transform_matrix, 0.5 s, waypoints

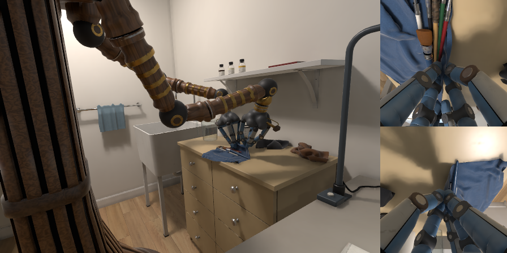R 697 -122 223, 0 37 -93, -70 66 26, 5, tips 0 -9 181, 8 3 183, 0 16 181, -11 2 184. L 702 -17 195, -1 -37 -93, 71 65 -27, 2, tips 0 10 181, 12 -2 184, 1 -12 185, -12 0 184. Base. Camera 0 -781 494, 48 86 -18, 86 -50 -7
right matrix: -0.712 -0.702 0.000 0.697 -0.652 0.661 0.372 -0.122 -0.262 0.265 -0.928 0.223; gripper: 0.005; thumb: 0.000 -0.009 0.181; index: 0.008 0.003 0.183; middle: 0.000 0.016 0.181; ring: -0.011 0.002 0.184
left matrix: -0.703 0.711 -0.010 0.702 0.663 0.650 -0.372 -0.017 -0.258 -0.268 -0.928 0.195; gripper: 0.002; thumb: 0.000 0.010 0.181; index: 0.012 -0.002 0.184; middle: 0.001 -0.012 0.185; ring: -0.012 0.000 0.184
base: 0.000 0.000 0.000

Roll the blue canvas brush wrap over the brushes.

right matrix: -0.712 -0.702 0.001 0.697 -0.652 0.662 0.370 -0.124 -0.260 0.263 -0.929 0.223; gripper: 0.000; thumb: 0.000 0.004 0.174; index: -0.012 0.000 0.173; middle: 0.000 -0.003 0.172; ring: 0.012 0.000 0.172
left matrix: -0.706 0.708 0.000 0.702 0.666 0.664 -0.340 -0.008 -0.240 -0.240 -0.941 0.194; gripper: 0.000; thumb: 0.000 0.003 0.178; index: -0.001 0.000 0.179; middle: 0.000 0.001 0.180; ring: 0.001 0.000 0.179
base: 0.001 0.000 0.000
